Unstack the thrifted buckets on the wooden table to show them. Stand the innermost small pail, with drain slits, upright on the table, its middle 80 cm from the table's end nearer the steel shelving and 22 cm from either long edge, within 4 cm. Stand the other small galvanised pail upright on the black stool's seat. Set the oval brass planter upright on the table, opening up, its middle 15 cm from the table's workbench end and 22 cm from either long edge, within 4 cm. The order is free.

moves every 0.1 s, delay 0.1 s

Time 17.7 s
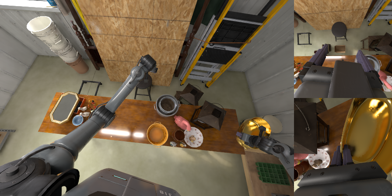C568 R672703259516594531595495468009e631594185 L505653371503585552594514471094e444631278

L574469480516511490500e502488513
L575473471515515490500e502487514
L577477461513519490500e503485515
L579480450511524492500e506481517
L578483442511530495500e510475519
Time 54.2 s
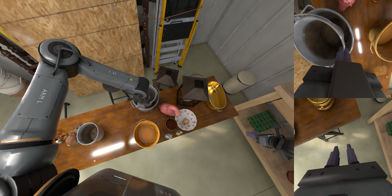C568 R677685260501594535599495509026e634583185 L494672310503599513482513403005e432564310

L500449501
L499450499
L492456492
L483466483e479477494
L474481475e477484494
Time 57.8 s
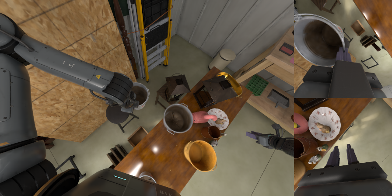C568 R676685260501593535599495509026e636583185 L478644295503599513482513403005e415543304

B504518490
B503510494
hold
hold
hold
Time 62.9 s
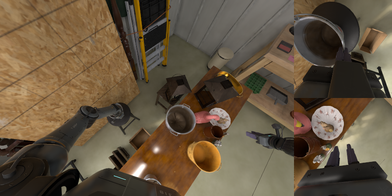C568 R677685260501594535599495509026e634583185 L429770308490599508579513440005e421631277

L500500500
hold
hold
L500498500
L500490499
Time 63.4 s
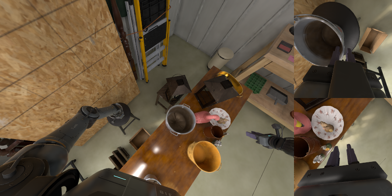C568 R677685260501594535599495509026e634583185 L429770308489599508578514440024e421631277

L501479499
L502468498
L504460497
L504456496e469467517
L504456497
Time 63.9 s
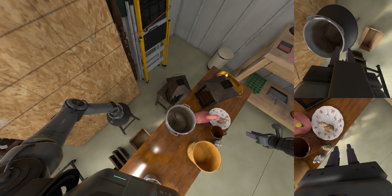C568 R677685260501594535599495509026e634583185 L430759307489599509578514440024e407620284

L504459497
L503464497
L502473498
L501483499
L501492499
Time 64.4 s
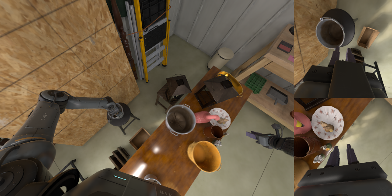C568 R677685260501594535599495509026e634583185 L432735305489599509578514440024e394606289

hold
hold
hold
hold
hold
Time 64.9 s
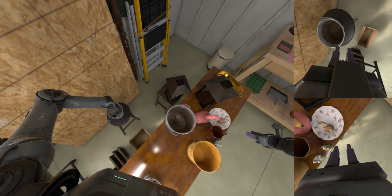C568 R677685260501594535599495509026e634583185 L432733305489599509578514440024e393605289

hold
hold
hold
hold
hold
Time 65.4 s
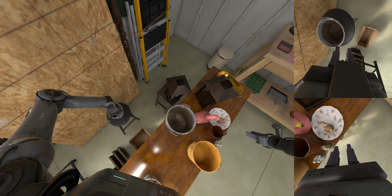C568 R677685260501594535599495509026e634583185 L432733305489599509578514440024e393605289

done
